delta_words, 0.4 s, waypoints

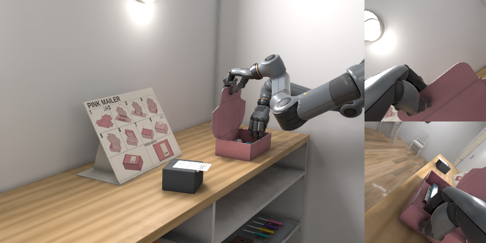R 352 507 1986, -5 100 -6, -51 -8 -85, 4, tips 17 35 123, 24 55 125, 6 56 124, -13 57 121. L 207 299 1919, -42 88 24, 75 48 -45, 0, tips 17 -40 123, 24 -55 124, 6 -54 125, -14 -43 56. Base. Camera 1406, 0 22 98, 100 -2 0

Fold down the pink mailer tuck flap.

R down 4 tipaway 0 close 4t503522491i499488495m500494497r500496498 L right 7 down 7 near 4 tipaway 13 tipleft 21t503479491i499510496m500512494r500500500 B500500500
